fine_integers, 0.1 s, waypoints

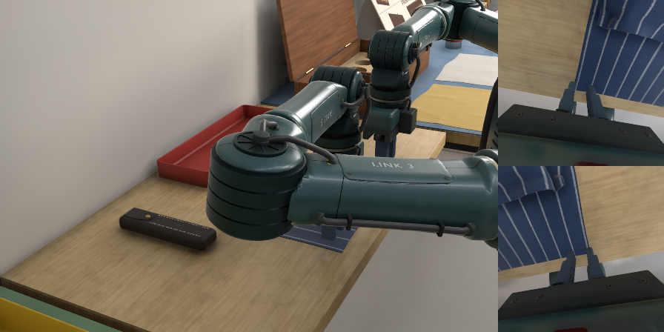R 332 -109 32, 0 0 -100, -1 -100 0, 22. L 338 109 33, -1 1 -100, -1 -100 -1, 22. Base. Camera 48 859 513, 45 -78 -43, -88 -48 -4
33154,-10872,3187,-31385,101,-25,2193,33818,10942,3310,-31283,181,88,2190,0,0,0

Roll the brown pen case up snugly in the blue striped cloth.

32585,-10696,2484,-31374,102,-129,2193,33015,10659,2722,-31293,177,-50,2190,57,86,0
